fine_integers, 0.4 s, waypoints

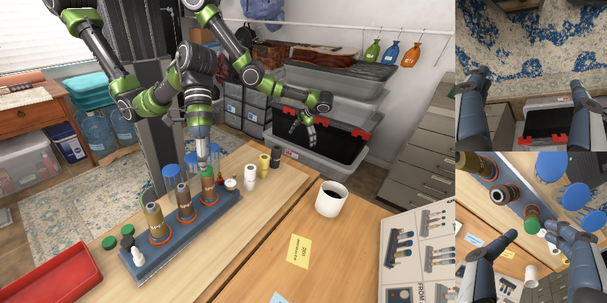R 619 -67 1049, 0 0 -100, -88 47 0, 44, tips 0 -31 145, 12 30 147, -12 30 146. L 442 594 790, 0 0 -100, -100 0 0, 126, tips 0 75 145, 12 -74 147, -12 -74 147. Base. Camera 1014 -248 1383, -68 44 -59, 55 84 -1
61880,-6711,104852,16220,-26891,44,4359,0,-3088,14542,1151,2967,14658,-1152,2994,14629,44170,59351,78987,22197,-22188,-2,12610,0,7519,14543,1152,-7409,14653,-1151,-7409,14653,0,0,0

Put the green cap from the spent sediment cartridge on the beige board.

62026,-6151,104382,16245,-26919,14,4354,0,-3094,14537,1151,2976,14652,-1152,3092,14712,44158,59318,79011,22198,-22189,5,12610,0,7519,14542,1151,-7410,14652,-1151,-7410,14652,1,1,-1
